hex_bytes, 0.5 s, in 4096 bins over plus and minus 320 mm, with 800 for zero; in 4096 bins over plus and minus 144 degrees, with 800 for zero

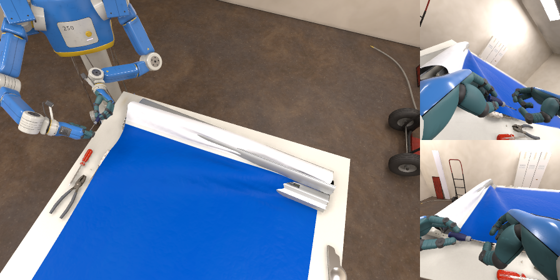R -490 1023 662, 30 79 54, 87 1 -49, 10, tips 18 29 106, 18 65 108, 6 43 74. L -465 1025 743, -24 19 -95, -97 0 24, 7, tips 15 -37 123, 24 -59 125, 6 -58 124. Base. Camera 1161, 3 85 52, 100 -4 0

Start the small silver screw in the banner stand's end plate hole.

79B81A7E07587FC8E8E9D8008068008007F27FE8008008009075F86D18927DB7D9FFF800800800800800800800800800800800800
